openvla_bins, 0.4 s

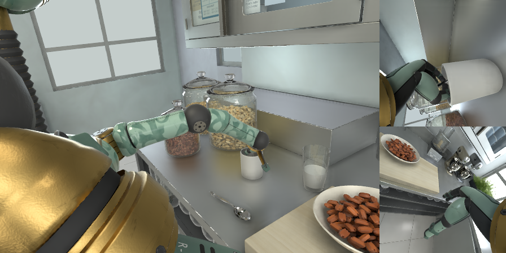R 31 149 143, 11 93 34, 99 -8 -10, 81, tips 13 -10 103, 18 89 104, 3 90 105. L 219 87 893, -33 45 83, -73 43 -53, 0, tips 14 -28 90, 16 -44 92, 5 -36 60. Camera 504, -11 -93 -34

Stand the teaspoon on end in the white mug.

128 128 128 128 128 128 255 128 128 128 128 128 128 128 128 128 128 128 128 128 128 128 17 128 133 128 128 123 129 128 128 128
